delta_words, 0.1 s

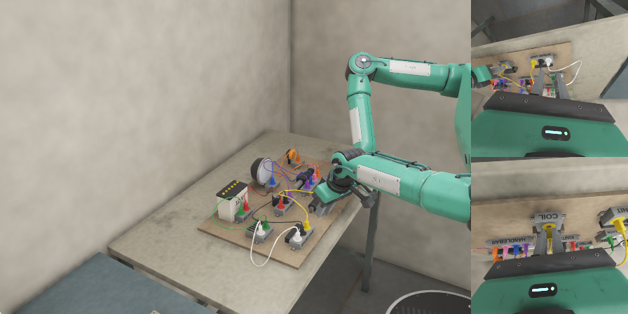R 289 829 1230, -52 81 26, -44 0 -90, 11. L 214 685 963, -22 92 33, -84 0 -55, 22. Base. Camera 1740, -3 46 89, 100 6 0

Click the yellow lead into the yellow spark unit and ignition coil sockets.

R left 1 down 5 tipaway 0 close 11 L left 1 down 1 tipaway 0 B500500500
